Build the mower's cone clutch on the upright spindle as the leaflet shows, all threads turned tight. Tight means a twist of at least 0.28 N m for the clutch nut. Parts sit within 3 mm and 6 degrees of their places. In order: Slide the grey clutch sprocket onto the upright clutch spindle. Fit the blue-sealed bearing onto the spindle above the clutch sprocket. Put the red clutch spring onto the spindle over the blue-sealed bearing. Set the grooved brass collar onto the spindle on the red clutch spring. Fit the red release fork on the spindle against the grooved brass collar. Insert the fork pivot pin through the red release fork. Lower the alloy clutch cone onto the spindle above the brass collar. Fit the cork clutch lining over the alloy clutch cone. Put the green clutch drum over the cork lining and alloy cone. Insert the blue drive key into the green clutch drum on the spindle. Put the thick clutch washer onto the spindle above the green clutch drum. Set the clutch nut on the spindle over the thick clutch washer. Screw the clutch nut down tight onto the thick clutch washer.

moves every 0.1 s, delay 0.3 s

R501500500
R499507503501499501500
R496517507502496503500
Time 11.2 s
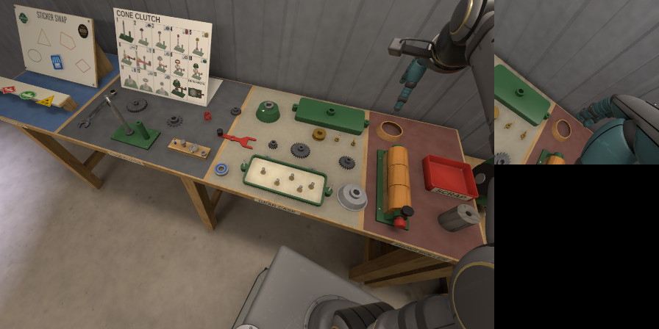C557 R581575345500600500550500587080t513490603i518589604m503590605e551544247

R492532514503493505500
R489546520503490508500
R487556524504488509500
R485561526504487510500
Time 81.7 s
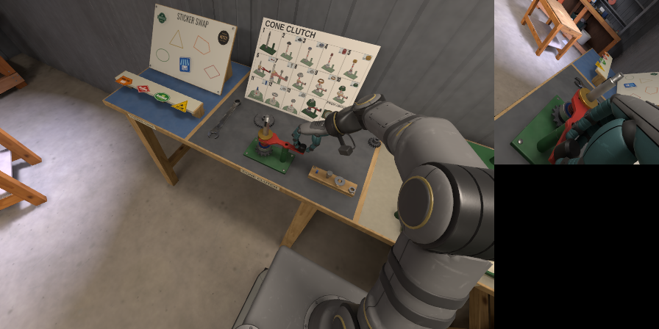C556 R541630354493600501413493550021t511520604i516554606m503553605e554553273

hold
Ri501500500
hold
hold
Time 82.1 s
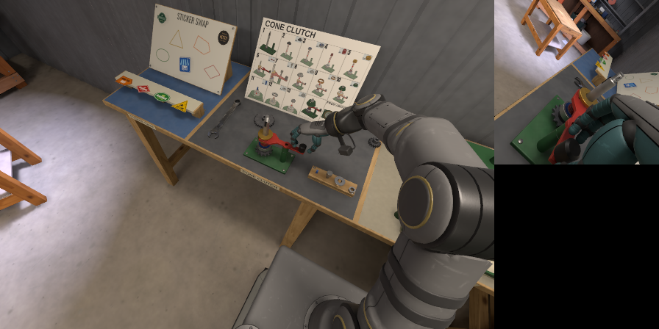C556 R541630354493600501413493550034t512515604i517563605m503562605e554553273

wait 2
R501498500
R501493500
R501487499
R502484499500502500500
R505484498500505500500
R515486495500510499500
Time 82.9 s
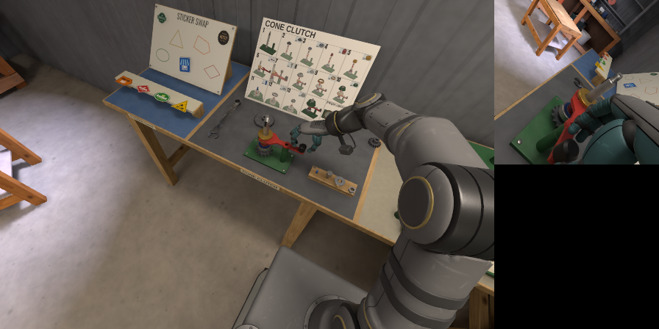C556 R541629354493600501413493550034t512515604i518562605m504563605e554553273

R525489491500514499500
R537495486499517498500
R546503482499519497500
R551514480498521497500
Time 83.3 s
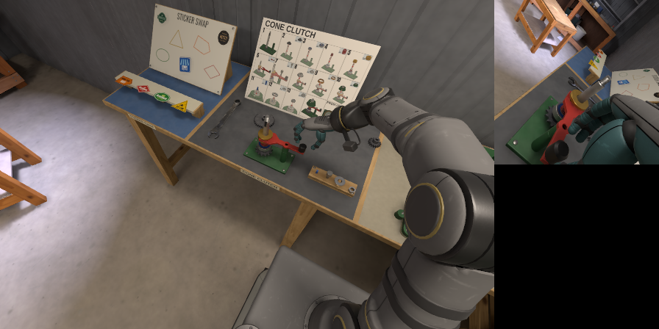C556 R543624353494600502417494555034t512516604i518562605m504563605e554551270

R552523479498521497500
R545528481498520497500
R536528484499519497500
R522523489499515498500
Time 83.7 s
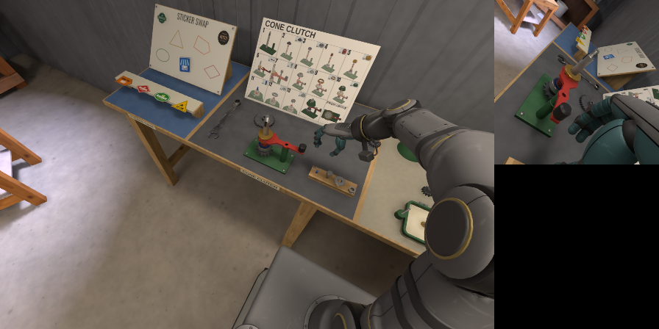C557 R560624346497600502431497572034t512516604i518562605m504563605e556546262

R512517493499511499500
R505510496499507499500
R502505498
hold
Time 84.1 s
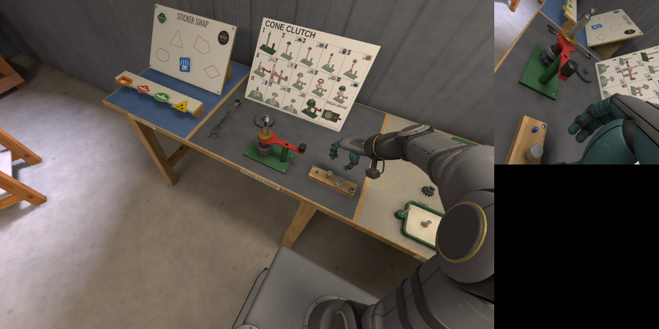C557 R571633342500600501447499585034t512516604i518562605m504563605e558546260

hold
hold
hold
hold
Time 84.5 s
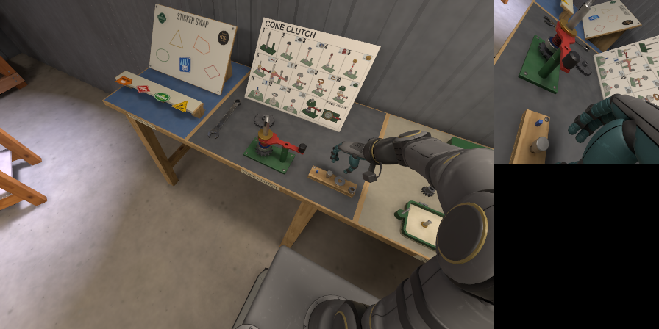C557 R571634341500600500451500587034t512516604i518562605m504563605e558546260

R500500501
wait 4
R496508500
R491517500500500501500
R488524500
R489527500
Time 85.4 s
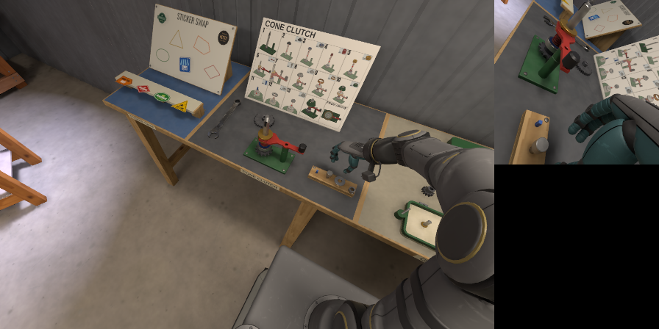C557 R571635341500600500451500587034t512516604i518562605m504563605e558546260

R492525499
R496520499
R498513499
hold
